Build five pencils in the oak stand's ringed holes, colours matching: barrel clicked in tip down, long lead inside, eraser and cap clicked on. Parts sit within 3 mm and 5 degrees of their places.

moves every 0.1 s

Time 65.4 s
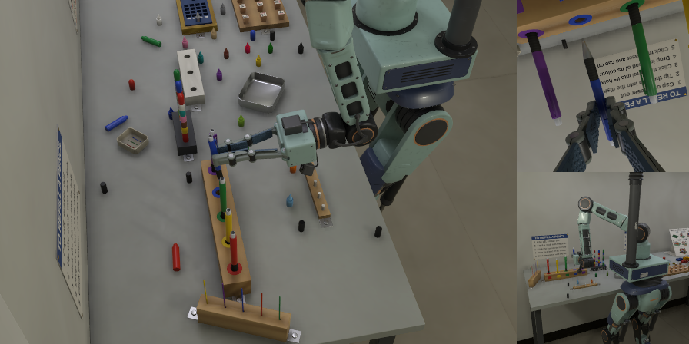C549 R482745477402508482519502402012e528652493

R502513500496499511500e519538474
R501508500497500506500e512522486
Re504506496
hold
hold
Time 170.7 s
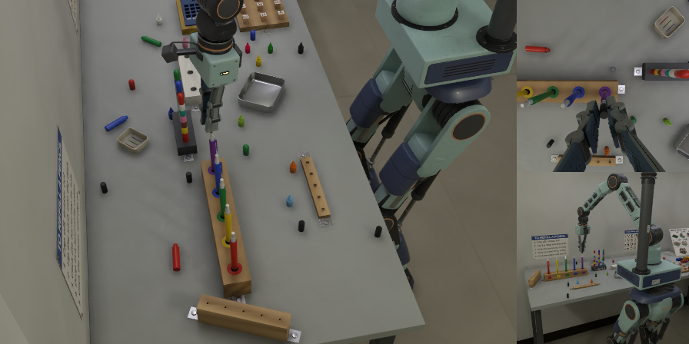C549 R476734491489599495456500590013e547619534

hold
R500504500
R500508500
R501511501
R501510501
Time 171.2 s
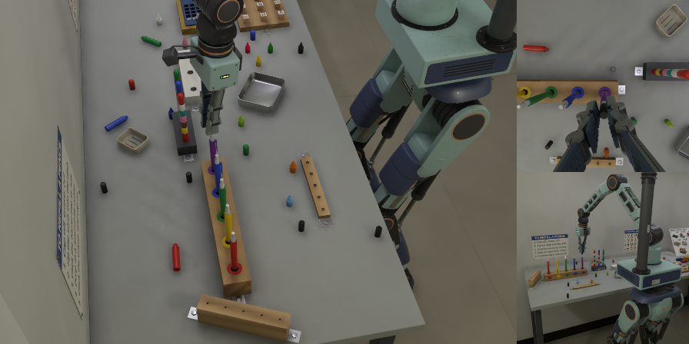C549 R476737491489599495456500590013e546620534

R501508501
R501507500
hold
hold
hold
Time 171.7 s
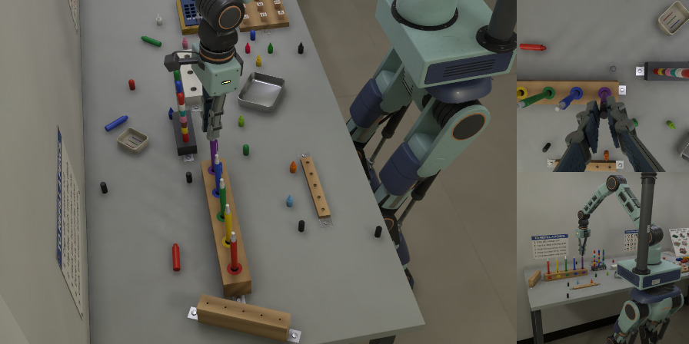C549 R476740492489599495456500590013e546621533

R498504499503500494500
R496508498505500489500
R496511498504500491500
R498509499
R500508500
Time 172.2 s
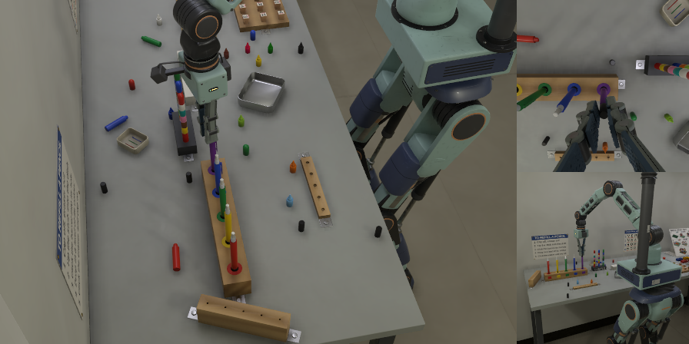C549 R475742491500600500456500590013e539628530

hold
hold
R501504501
R501501501500500500512
hold
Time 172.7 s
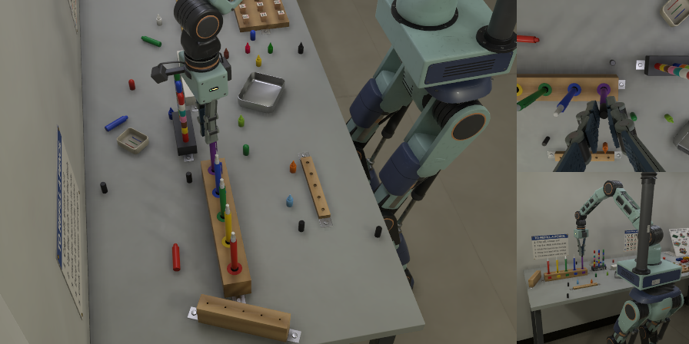C549 R475742491500600500456500590015e539628530

R500500500
hold
hold
hold
R500485501500503500500
R498471501500506500500
